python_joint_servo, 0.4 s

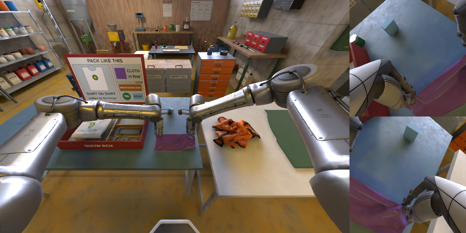R joints 90 41 -108 102 80 -53 82, 616 -96 68, -48 0 -88, 88 0 -48, 0, tips 20 57 130, 27 63 137, 5 42 130, -11 51 131. L joints 74 42 -86 101 71 -72 77, 617 93 70, -48 0 -88, -88 0 48, 0, tips 17 -43 135, 26 -54 136, 9 -53 137, -11 -51 131. Torso joints 704. Base. Head 0 42. Camera 141 0 649, 74 0 -67, 0 -100 0
right.servo_j([1.567, 0.724, -1.889, 1.772, 1.392, -0.931, 1.433])
right.gripper.move(0.000)
right.move_thumb(0.020, 0.057, 0.130)
right.move_index(0.027, 0.063, 0.137)
right.move_middle(0.005, 0.042, 0.130)
right.move_ring(-0.011, 0.051, 0.131)
left.servo_j([1.292, 0.734, -1.496, 1.758, 1.238, -1.251, 1.345])
left.gripper.move(0.000)
left.move_thumb(0.017, -0.043, 0.135)
left.move_index(0.026, -0.054, 0.136)
left.move_middle(0.009, -0.053, 0.137)
left.move_ring(-0.011, -0.051, 0.131)
torso.move(0.704)
base.move(0.000, 0.000, 0.000)
head.move(-0.002, 0.733)

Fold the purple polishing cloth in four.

right.servo_j([1.513, 0.614, -1.827, 1.481, 1.653, -1.009, 1.133])
right.move_thumb(0.023, 0.082, 0.115)
right.move_index(0.021, 0.036, 0.125)
right.move_middle(0.005, 0.042, 0.129)
right.move_ring(-0.011, 0.052, 0.132)
left.servo_j([1.297, 0.623, -1.480, 1.478, 1.419, -1.268, 1.131])
left.move_thumb(0.023, -0.084, 0.113)
left.move_index(0.019, -0.032, 0.124)
left.move_middle(0.005, -0.039, 0.129)
